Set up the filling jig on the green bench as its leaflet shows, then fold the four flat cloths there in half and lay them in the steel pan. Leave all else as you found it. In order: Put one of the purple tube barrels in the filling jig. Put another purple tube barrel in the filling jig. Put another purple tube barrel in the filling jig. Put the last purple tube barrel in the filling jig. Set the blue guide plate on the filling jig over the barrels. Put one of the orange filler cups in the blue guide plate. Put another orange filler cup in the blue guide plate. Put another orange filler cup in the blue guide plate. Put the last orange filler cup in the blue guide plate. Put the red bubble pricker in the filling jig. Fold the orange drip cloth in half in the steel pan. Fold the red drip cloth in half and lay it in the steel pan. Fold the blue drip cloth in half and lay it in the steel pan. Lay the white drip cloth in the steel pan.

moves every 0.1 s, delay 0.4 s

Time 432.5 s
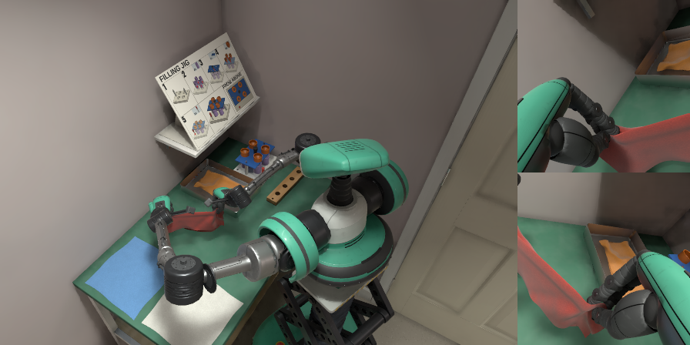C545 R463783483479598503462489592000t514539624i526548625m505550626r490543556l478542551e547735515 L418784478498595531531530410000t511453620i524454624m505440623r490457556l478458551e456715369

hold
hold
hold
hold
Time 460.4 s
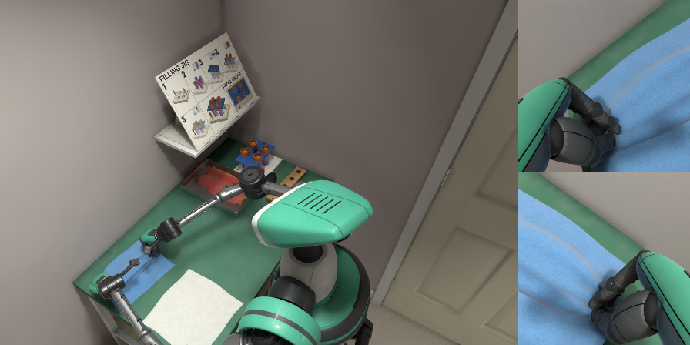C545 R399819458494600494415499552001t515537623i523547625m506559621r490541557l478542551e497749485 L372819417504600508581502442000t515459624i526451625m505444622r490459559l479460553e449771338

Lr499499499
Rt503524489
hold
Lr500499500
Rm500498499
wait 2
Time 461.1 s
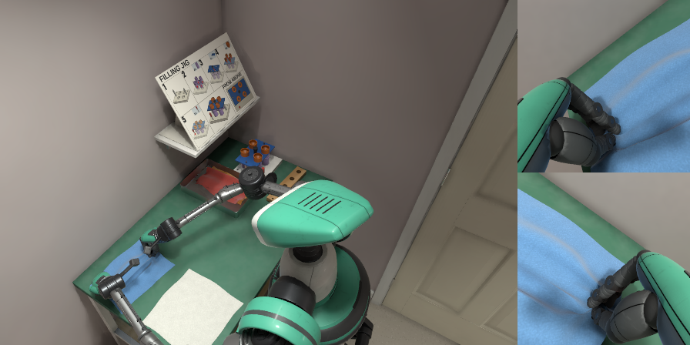C545 R399819458494600494415499552000t515539622i525548625m506558621r490543556l478542551e497749485 L372819417504600508581502442000t515459624i526451625m505444623r490457556l478458551e449771338

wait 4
R500502502 L498501498
R500499502 L498499498
R500495503 L498495499
R500491503 L498490499
R500488502 L499487498
R501487502 L499486498
R501488502 L499487498
R501488502 L498487498
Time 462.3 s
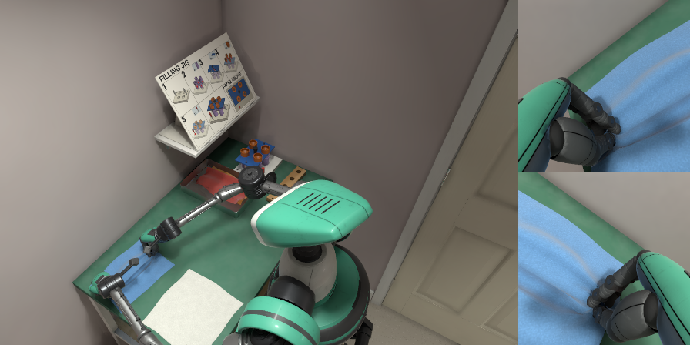C545 R399818458495600494415499552000t515541622i526548625m506558621r490543556l478542551e497749485 L372818417504600508581501442000t515459624i526451625m505445622r490457556l478458551e449771338

R501488502t504521490e501491503 L498487498
R501488502 L499487498
R501490502 L499490498
R501493502 L499493498499500501500
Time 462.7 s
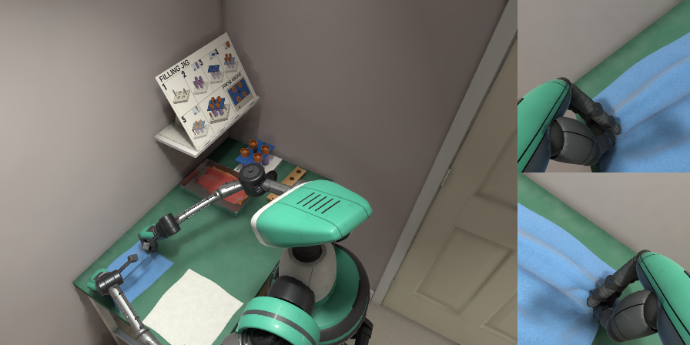C545 R399813458495600494415499552000t514542622i526548625m506558621r490543556l478542551e498747486 L372813417504600508581501442000t515458623i526451625m505445622r490457556l478458551e448770337

hold
hold
hold
hold
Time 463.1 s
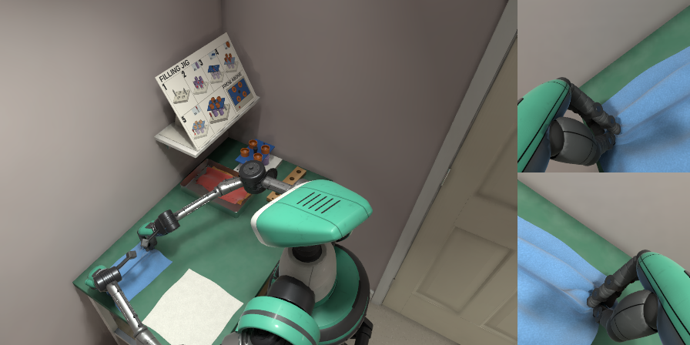C545 R399808458495600494415499552000t515542622i526548625m506558622r490543556l478542551e498744487 L372808417504600508581501442000t515458623i526451625m505445622r490457556l478458551e447768337

R501497501 L499496498
R501493501 L499492498
R501489501 L499488499
R502485500 L500485499
R502481499 L501481498
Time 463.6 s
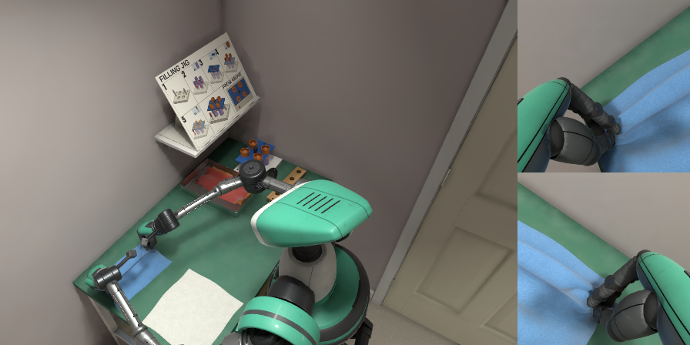C545 R399807458495600494415499552000t515542622i526548625m506558622r490543556l478542551e498743487 L372807417504600507581501442000t515458623i526451625m505445622r490457556l478458551e447768337

R503478497 L502477497501500501500
R506476493500501501500 L502475495502501502500e497492490
R509475488500502502500m500497499 L502474491502502503500
R511475484500502502500 L502474489502503503500
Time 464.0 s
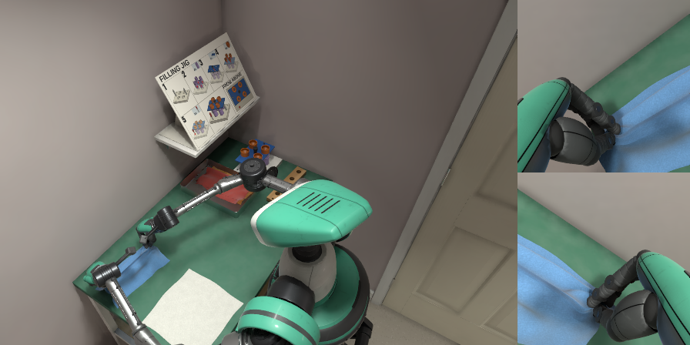C545 R399802458494600494415499553000t514542622i526548625m506558622r490543556l478542551e498742488 L372802417503600507581502442000t515458623i526451625m505445622r490457556l478458551e446767337

R512478482500503502500e500488501 L502476487503503504500
R512483479500504502500 L502481486504504505500
R513487476500505502500 L501487485504505505500
R514492473500506502500 L500492485505505504500
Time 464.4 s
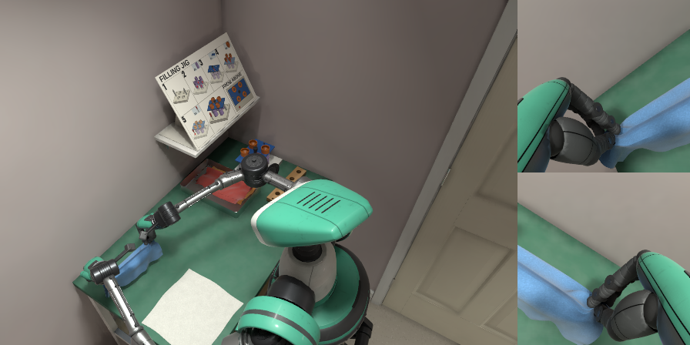C545 R402792454492599494416497554000t514543621i526548625m506559622r490543556l478542551e499738489 L373792415500600510580506440000t515458623i526451625m505445622r490457556l478458551e446764333

R514494472500506502500 L500494485505505504500
R514496472500506502500 L501496485505505505500
R514496472500507502500 L500495484505506505500
R514496471500507502500e489497485 L500495484505506505500
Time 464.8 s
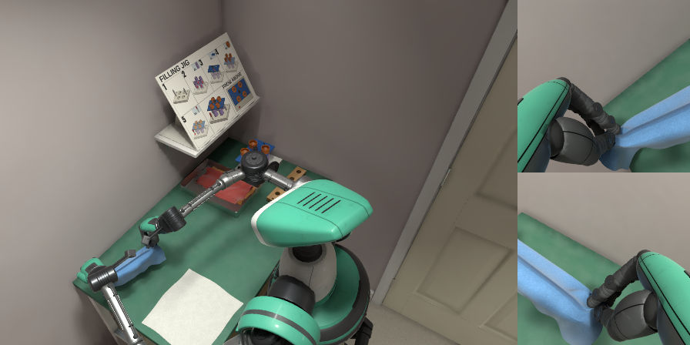C545 R408785444488599494420494560000t514543621i526548625m506559622r490543556l478542551e498734489 L374785409494599515575515436000t515458623i526451625m505445622r490457556l478458551e447764325

R513497471500506502500e488496483 L500496485505505505500
R511498470500505502500 L500498484505505504500
R509499470500505502500 L499498484505505504500
R508500469500505501500 L499499484505505504500
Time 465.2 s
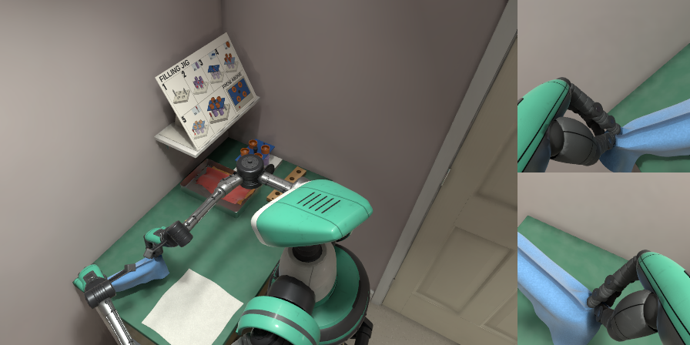C545 R414783432483598495427491568000t514543621i526548625m506559622r490543556l478542551e495734484 L375783404489597523568524431000t515458623i526451625m505445622r490457556l478458551e450765316

R508500469500505501500 L500499484505505504500
R508500469501505502500 L499499484505505504500
R508500469501505502500 L499499485504504504500
R508500472500504501500e491500474 L499499486504504503500
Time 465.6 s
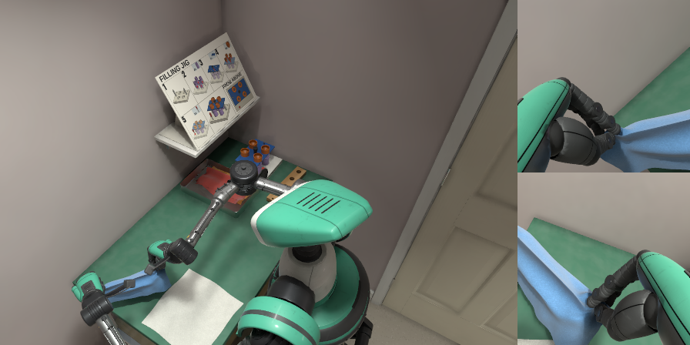C545 R418782419479598497434488574000t514544621i526548625m506559622r490543556l478542551e489734476 L375782398485594531561534428000t515458623i526452625m505445622r490457556l478458551e454766309

R507500476500504501500e493499477 L499499487504504503500
R506500480500503501500e495501481 L498499489503503503500e505498492
R505500483500502501500e496502483 L498498491503502503500
R504500488e498501489 L498499494502501502500
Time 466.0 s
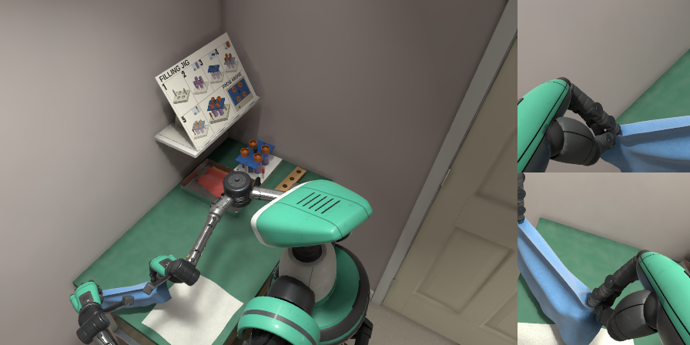C545 R421782405476597499440486579000t514544621i526549625m506559622r490543556l478542551e485735464 L376783392482591538554541426000t515458623i526452625m505445622r490457556l478458551e458767303

R503501492500501500500 L498499496501501501500
hold
R502501499
L497499499
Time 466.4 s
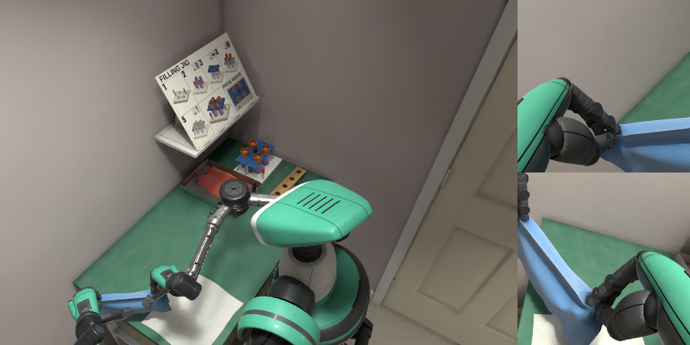C545 R423782397474596501444484581000t514544621i527550626m506560622r490543556l478542551e482735455 L376783388481588543549546426000t515458623i526452625m505445622r490457556l478458551e460767300

hold
hold
hold
hold
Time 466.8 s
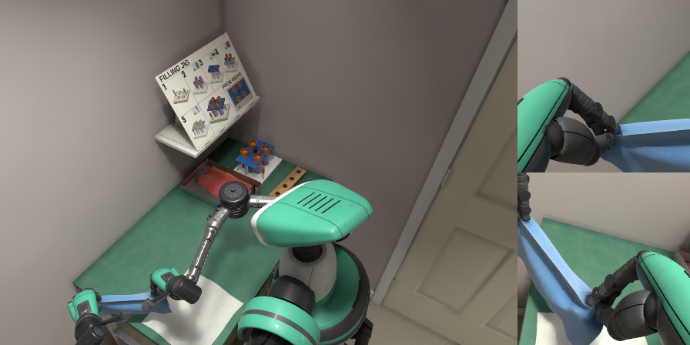C545 R423782396473596501445484582000t514544621i527550626m506560622r490543556l478542551e482736453 L376783388482588543548547426000t515458623i526452625m505445622r490457556l478458551e461767299

hold
hold
B500498496
B501491486
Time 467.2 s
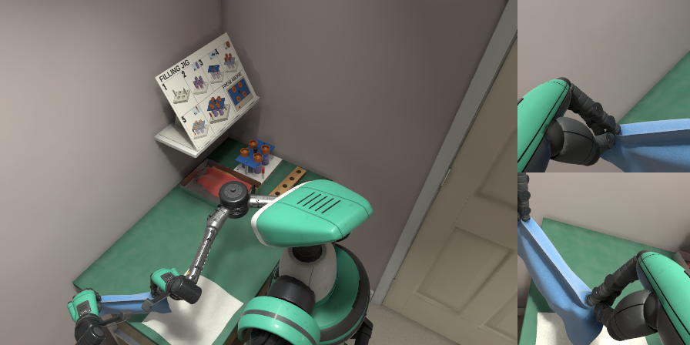C545 R423782396473596501445484582000t514544621i527550626m506560622r490543556l478542551e482736453 L376783388482588543548547426000t515458623i526452625m505445622r490457556l478458551e461767299

B502481471
R503500504499499499500 B502471458
B502464446
B502458437
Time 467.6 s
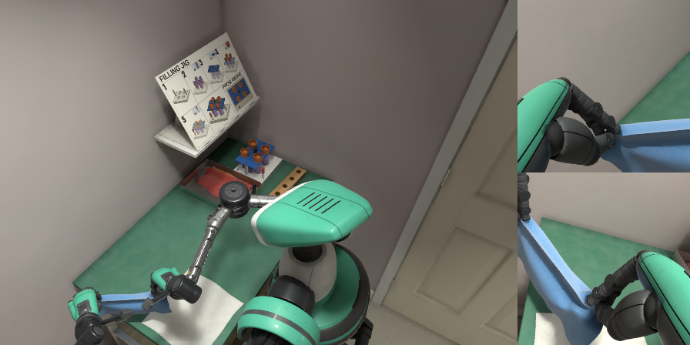C545 R423782397473596502446484583000t514544621i527550626m506560622r490543556l478542551e482736453 L376783389482588544547547425000t515458623i526452625m505445622r490457556l478458551e460767300

B502454431
B502452428
B502453428
B502455432
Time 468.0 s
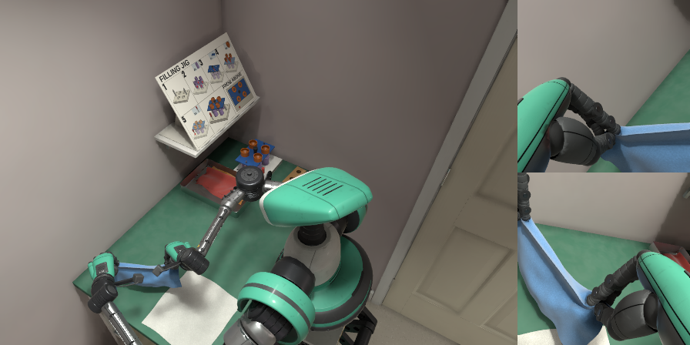C545 R431782427474596505458484589000t514545621i527551626m506560622r490543556l478542551e495736471 L383783426489588546536547419000t515458623i526452625m505445622r490457556l478458551e455767322

B502459439
B502465448
Lt504474487 B502474460
B502483474
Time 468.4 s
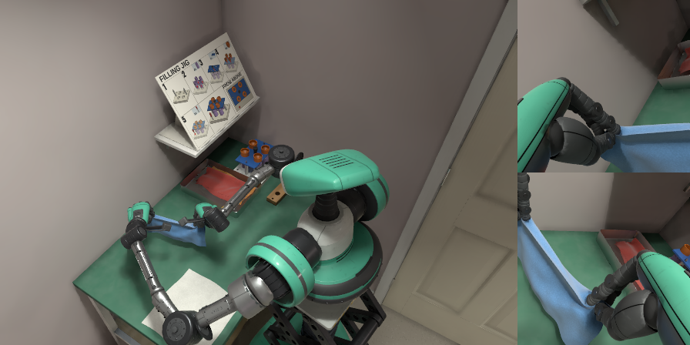C545 R450782470475596510478484596000t514545621i527551626m506560622r490543556l478542551e522736499 L403783479499588547518546413000t515458623i526452625m505445622r490457556l478458551e451767361

B501492488
hold
hold
L497498499
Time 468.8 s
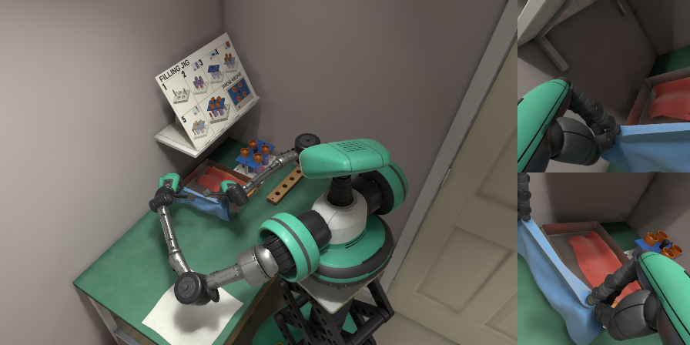C545 R469782495477596513492484598000t514545621i527551626m506560623r490543556l478542551e546736515 L423782511505588546506546411000t515458623i526452625m505445622r490457556l478458551e454767390

hold
hold
hold
hold
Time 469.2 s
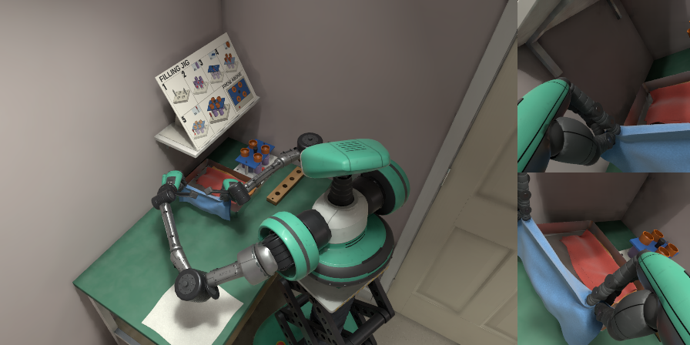C545 R469782496477596514493484598000t514545621i527551626m506560623r490543556l478542551e549736517 L424783513506588547505547412000t515458623i526452625m505445622r490457556l478458551e454767394

R500500499500500500500 L500500499500500500500
hold
R501500500
hold
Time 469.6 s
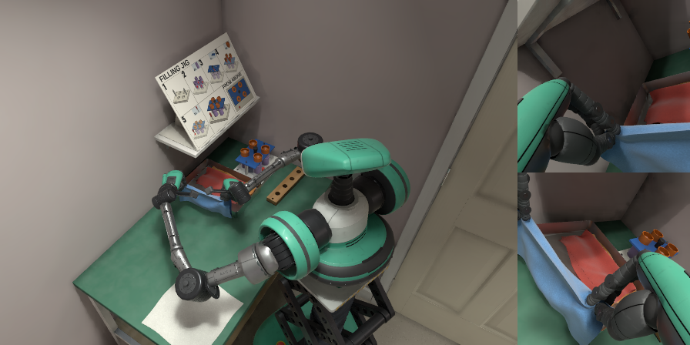C545 R470782497477596514493484598000t514545621i527551626m506560623r490543556l478542551e549736517 L424783513506588547505547412000t515458623i526452625m505445622r490457556l478458551e454767394

hold
hold
hold
hold
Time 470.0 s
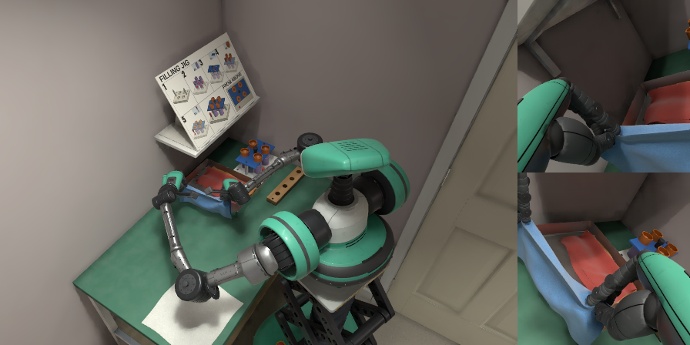C545 R469782497477596514494484598000t514545621i527550626m506560623r490543556l478542551e549736516 L425783513506588546505546411000t515458623i526452625m505445622r490457556l478458551e454767394

hold
hold
hold
hold
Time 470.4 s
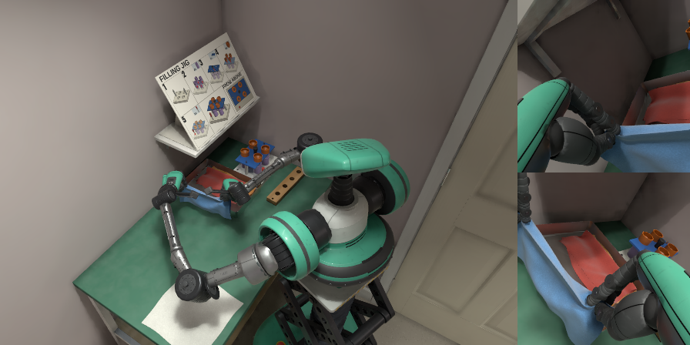C545 R469782497477596514494484598000t514545621i527550626m506560623r490543556l478542551e549736516 L425783513506588546505546411000t515458623i526452625m505445622r490457556l478458551e454767394

hold
hold
hold
hold
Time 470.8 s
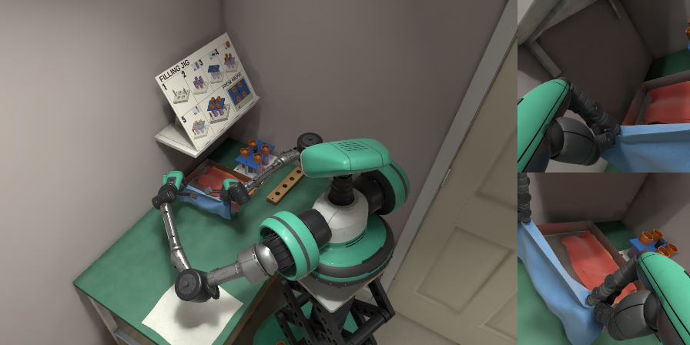C545 R469782497477596514494484598000t514545621i527550626m506560623r490543556l478542551e549736516 L425783513506588546505546411000t515458623i526452625m505445622r490457556l478458551e454767394

L499498501
R500500501 L499498503
R500501502500500500500 L498499505501501500500
R499502505500501500500 L498500508
R498502507500502499500 L498501511502501501500
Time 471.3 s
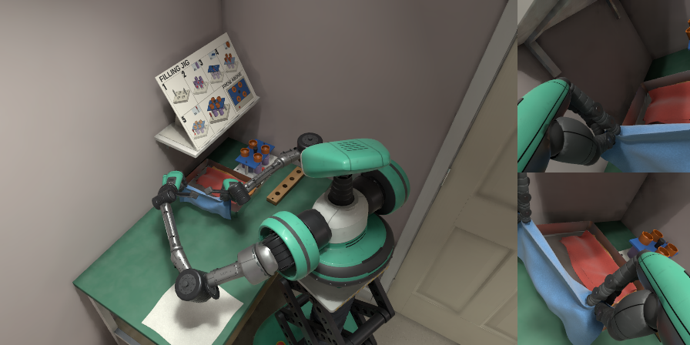C545 R469782497477596514494484598000t514545621i527550626m506560623r490543556l478542551e549736516 L425783513506588546505546411000t515458623i526452625m505445622r490457556l478458551e454767394

R497503508500503499500 L499502515503502501500
R497504509500503500500 L499502517503503501500
R497504510500503500500 L499502519502503501500
R497504512500503500500 L500502519502503501500
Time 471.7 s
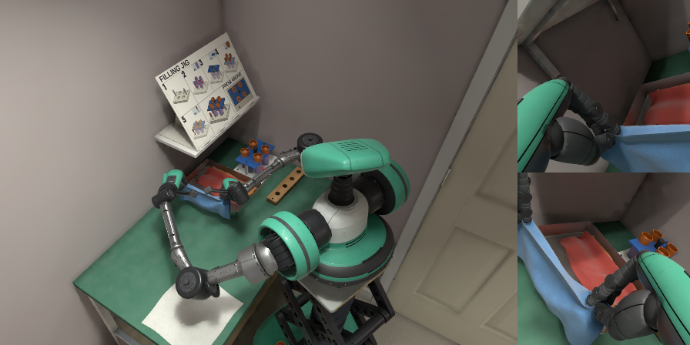C545 R469783498477596515495483599000t514545621i527550626m506560623r490543556l478542551e549736516 L425783515507588547504547412000t515458623i526452625m505445622r490457556l478458551e454768396

R498504512500502500500 L501503519503502501500
R499505512500502500500 L501503519503502501500
R502505513500502500500 L503503518
R504505514 L505503518501501501500
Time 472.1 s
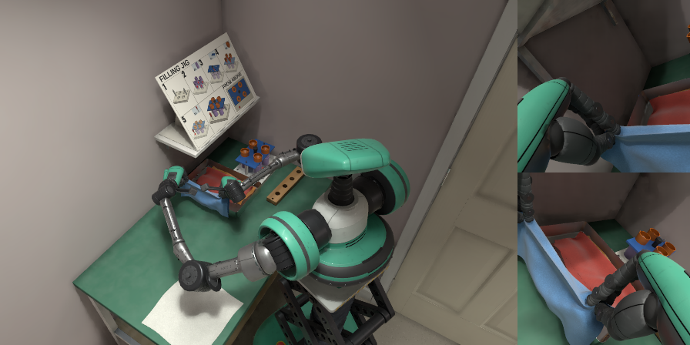C545 R467784503478596517501483599000t514545621i527550626m506560623r490543556l478542551e548737516 L425785523508586550499550413000t515458623i526452625m505445622r490457556l478458551e455770404

R506505514500501500500 L506503518
R507505515 L506503518501501500500
R507505515e509499510 L506504517
R508505515e509498510 L507504517
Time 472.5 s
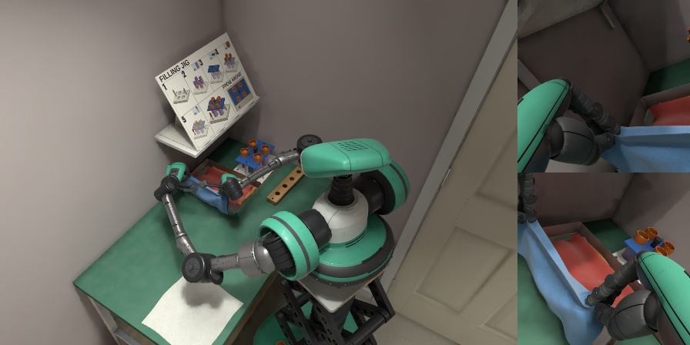C545 R467786508478596518504483598000t514545621i527550626m506560623r490543556l478542551e549738517 L426787530509585551497552415000t515458623i526452625m505445622r490457556l478458551e457772412

R509505515 L508504516
R510506515 L508503516
R509505513 L507502514
R507504510 L506501511
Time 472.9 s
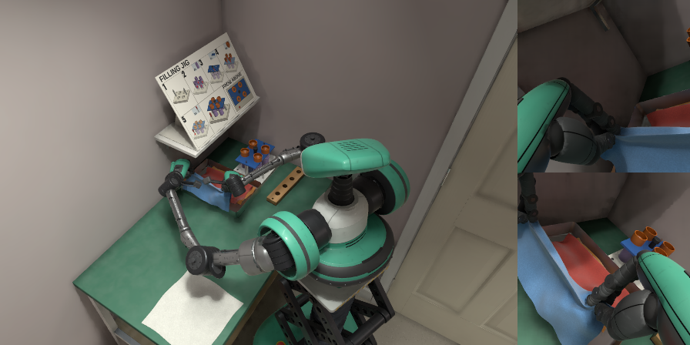C545 R469788515478596518505482598000t514545621i527550626m506560623r490543556l478542551e552738520 L429789538511585552495552415000t515458623i526452625m505445622r490457556l478458551e458772419

R505502507 L504501508
R504501505 L502500505
R502501502500500500500 L500499503
hold
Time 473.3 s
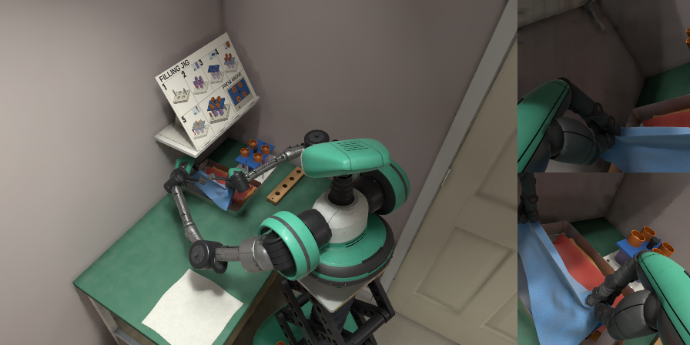C545 R473790521478596518506482598000t514545621i527550626m506560623r490543556l478542551e557739525 L432791544510585552495552415000t515458623i526452625m505445622r490457556l478458551e460772424

hold
L499499500
hold
hold
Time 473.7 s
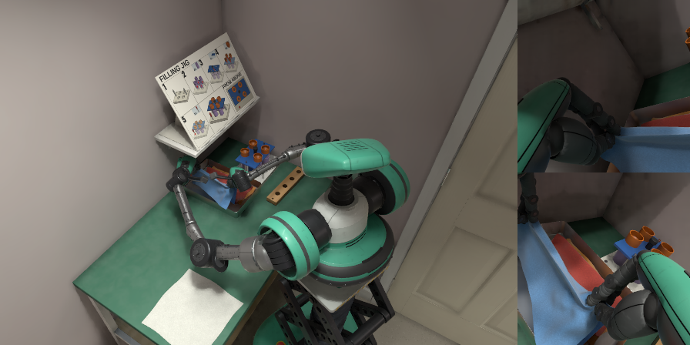C545 R474791523478596519506482598000t514545621i527550626m506560623r490543556l478542551e559739526 L433791546510585552495552415000t515458623i526452625m505445622r490457556l478458551e461772426

hold
hold
hold
hold
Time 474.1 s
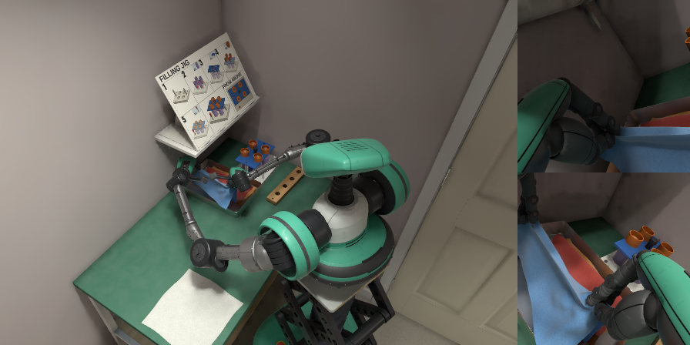C545 R474791523478596519506482598000t514545621i527550626m506560623r490543556l478542551e558739526 L433792546510585552495552415000t515458623i526452625m505445622r490457556l478458551e461773426

hold
hold
hold
hold
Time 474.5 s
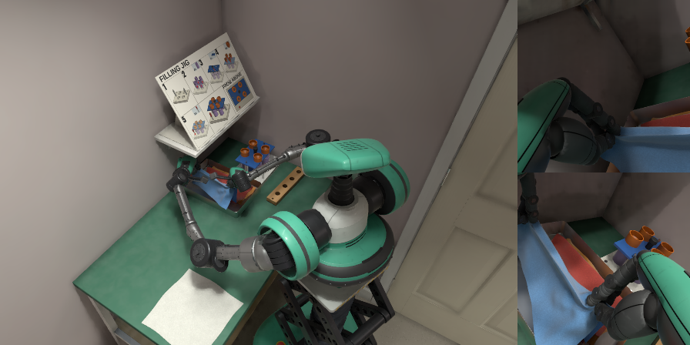C545 R474791523478596519506482598000t514545621i527550626m506560623r490543556l478542551e558739526 L433792546510585552495552415000t515458623i526452625m505445622r490457556l478458551e461773426

R501498500
R501496500
R501494500 L499499501
R501493500
R501492501 L500499502
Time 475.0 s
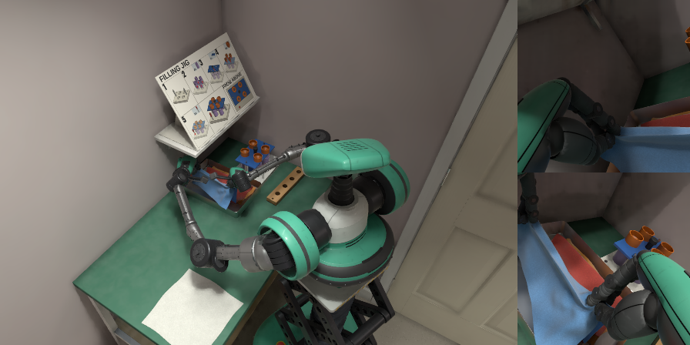C545 R474791523478596519506482598000t514545621i527550626m506560623r490543556l478542551e558739526 L433792546510585552495552415000t515458623i526452625m505445622r490457556l478458551e461773426

R501493501
R501494500
R501495500 L499499501
R501497500
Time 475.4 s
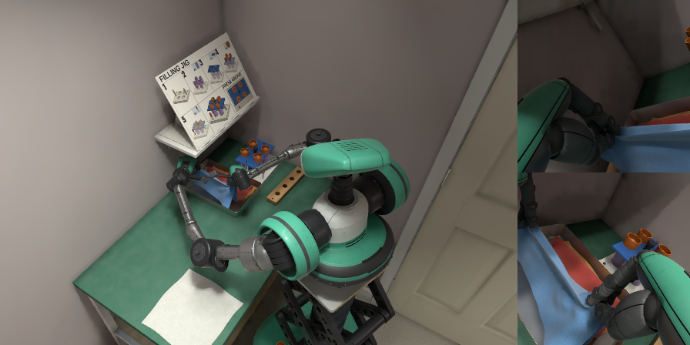C545 R474788523478596519506482598000t514545621i527550626m506560623r490543556l478542551e559738526 L434792546510585552495552415000t515458623i526452625m505445622r490457556l478458551e461773426

hold
hold
hold
hold
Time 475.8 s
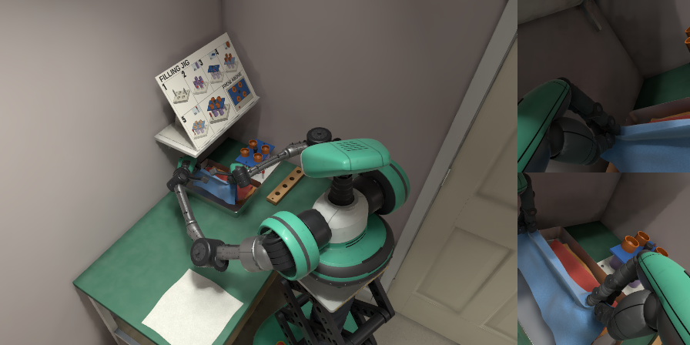C545 R474786524478596519506482598000t514545621i527550626m506560623r490543556l478542551e559737527 L434792547510585552495552415000t515458623i526452625m505445622r490457556l478458551e461773427

hold
hold
hold
hold
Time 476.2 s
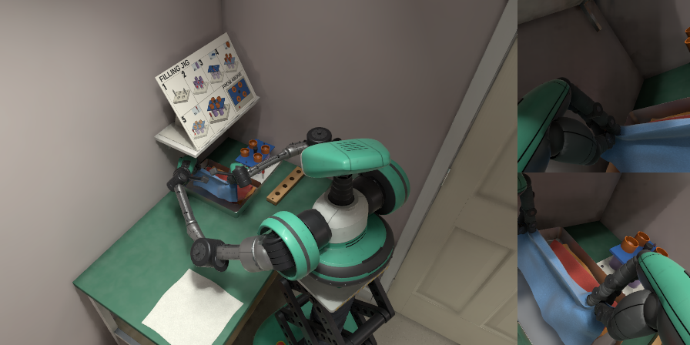C545 R474786524478596519506482598000t514545621i527550626m506560623r490543556l478542551e559737527 L434792547510585552495552415000t515458623i526452625m505445622r490457556l478458551e461773427

hold
hold
hold
hold
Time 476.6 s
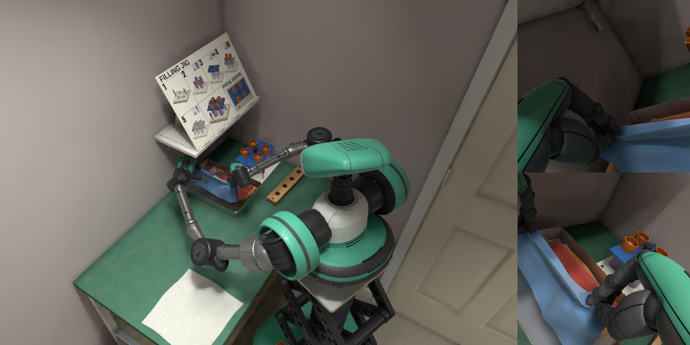C545 R474786524478596519506482598000t514545621i527550626m506560623r490543556l478542551e559737527 L434792547510585552495552415000t515458623i526452625m505445622r490457556l478458551e461773427

hold
hold
hold
hold
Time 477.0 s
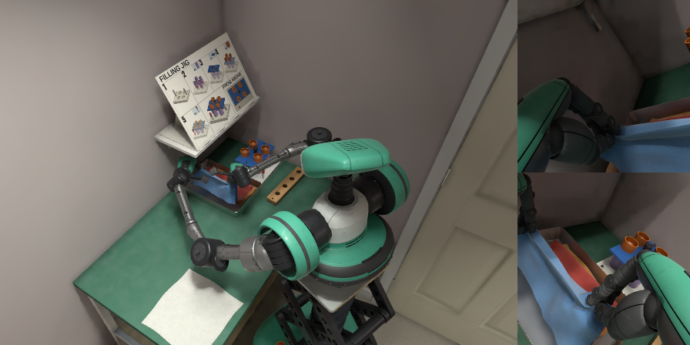C545 R474786524478596519506482598000t514545621i527550626m506560623r490543556l478542551e559737527 L434792547510585552495552415000t515458623i526452625m505445622r490457556l478458551e461773427

hold
hold
hold
hold
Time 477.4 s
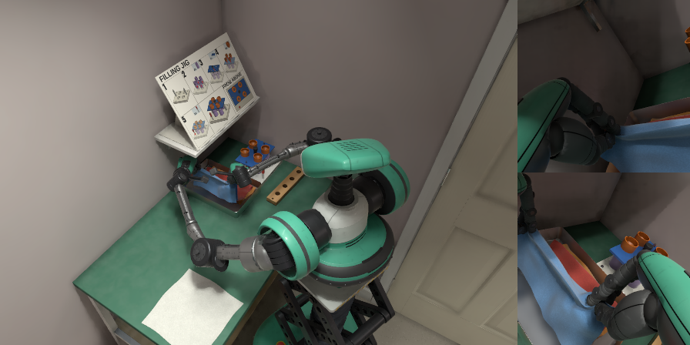C545 R474786524478596519506482598000t514545621i527550626m506560623r490543556l478542551e559737527 L434792547510585552495552415000t515458623i526452625m505445622r490457556l478458551e461773427

hold
hold
hold
hold
R501501500 L499500501
